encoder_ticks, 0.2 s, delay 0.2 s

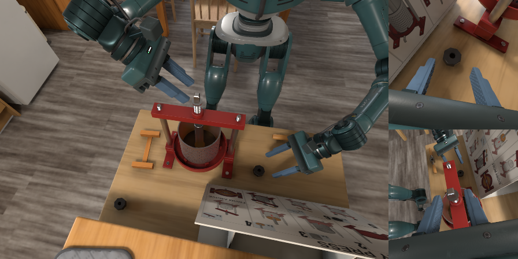R joints 70 37 -36 85 -78 98 -42, 511 -151 1117, 2 70 -71, 100 -2 0, 36. L joints 42 40 -53 88 -93 53 -46, 524 106 829, 23 -70 -67, -95 -32 1, 57. Torso joints 383. Base. Camera 806 -61 1472, -49 -13 -86, -19 98 -4
2845,2474,1641,3020,1164,3164,1574,36,2522,2501,1448,3050,995,2653,1524,57,383,0,0,2048

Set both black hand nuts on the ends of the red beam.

2801,2535,1655,2972,1112,3097,1557,43,2522,2501,1448,3051,995,2653,1524,57,383,0,0,2048
